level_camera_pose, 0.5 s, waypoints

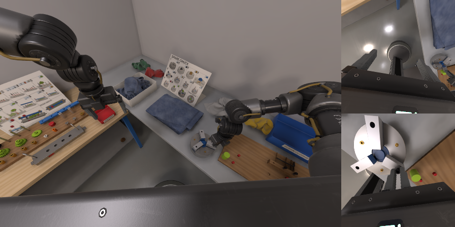R 266 647 257, 0 100 0, 94 0 35, 12. L -259 390 293, 0 100 0, 96 0 28, 110. Base. Camera 759, 0 80 60, 100 0 0
R566662314500600500594500535012 L435598323500600500596500528110 B500500500

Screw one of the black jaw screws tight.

R566662314500600500566500425000
